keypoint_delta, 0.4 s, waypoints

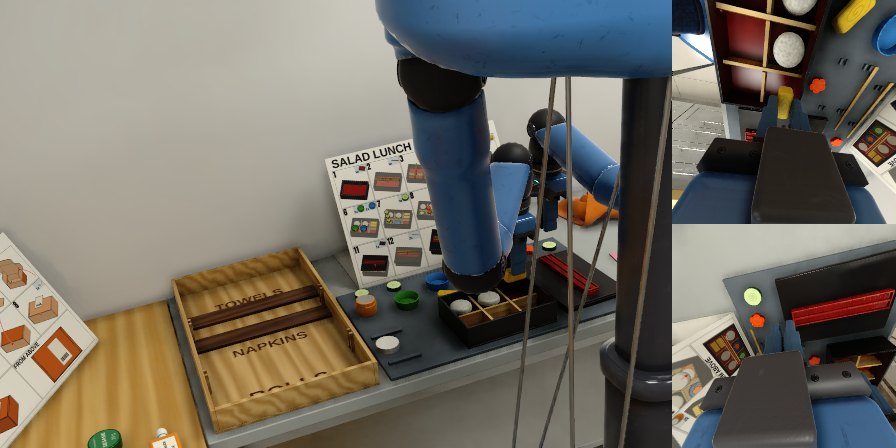R 363 811 1585, 0 100 0, 31 0 -95, 7. L 259 816 1429, 0 100 0, -32 0 95, 20. Base. Camera 1762, -5 43 90, 99 12 0

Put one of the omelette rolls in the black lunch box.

R500500500499500505502500496 L499543501502500496499500505 B500500500
